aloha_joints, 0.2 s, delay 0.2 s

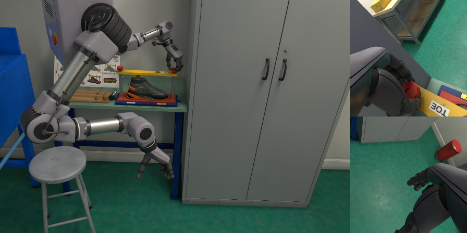R joints -50 6 130 0 -59 0, 142 -299 883, -28 -9 -96, 96 6 -29, 96, tips 15 -12 123, 26 105 124, 5 106 125, -16 106 122, -40 102 103. L joints 38 19 62 50 -90 -70, 597 346 990, -1 1 -100, -43 90 1, 28, tips 16 -25 124, 22 -67 125, 5 -68 125, -12 -42 56, -28 -39 52. Torso joints 599. Base. Camera -267 -1127 1691, 44 74 -51, 87 -50 4
[0.669, 0.339, 1.089, 0.879, -1.574, -1.218, 0.29, 0.016, -0.025, 0.124, 0.022, -0.067, 0.125, 0.005, -0.068, 0.125, -0.012, -0.042, 0.056, -0.028, -0.039, 0.052, -0.880, 0.107, 2.274, 0.000, -1.038, 0.001, 1.00, 0.015, -0.012, 0.123, 0.026, 0.105, 0.124, 0.005, 0.106, 0.125, -0.016, 0.106, 0.122, -0.040, 0.102, 0.103, 0.599, 0.000, 0.000, 0.000]

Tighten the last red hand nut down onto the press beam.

[0.981, 0.293, 0.534, 0.790, -1.682, -1.776, 0.13, 0.015, -0.036, 0.121, 0.022, -0.062, 0.123, 0.005, -0.062, 0.124, -0.012, -0.043, 0.055, -0.028, -0.040, 0.051, -0.876, 0.107, 2.275, 0.001, -1.042, 0.000, 1.00, 0.015, -0.012, 0.123, 0.026, 0.105, 0.124, 0.005, 0.106, 0.125, -0.016, 0.106, 0.122, -0.040, 0.102, 0.103, 0.599, 0.000, 0.000, 0.000]
